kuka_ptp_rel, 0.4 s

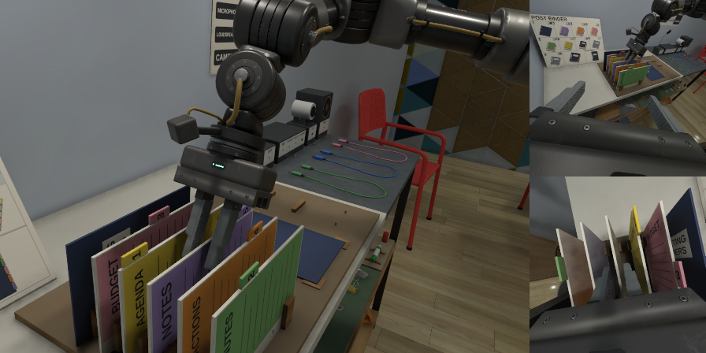R joints 98 7 -102 86 -54 5 -81, 571 54 149, 13 41 -90, 95 -30 0, 22. L joints -33 61 71 140 -60 27 -97, 357 378 308, 62 -70 -37, -77 -64 -6, 110. Torso joints 733. Base. Camera 448 435 419, 14 -91 -38, -98 -19 9

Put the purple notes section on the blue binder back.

R: PTP_REL {A1 -0.08, A2 0.01, A3 -0.09, A4 -0.18, A5 0.05, A6 0.05, A7 -0.18}
R: GRIP(0.3)
L: PTP_REL {A1 -0.01, A2 -0.01, A3 -0.03, A4 -0.05, A5 0.00, A6 0.01, A7 -0.06}
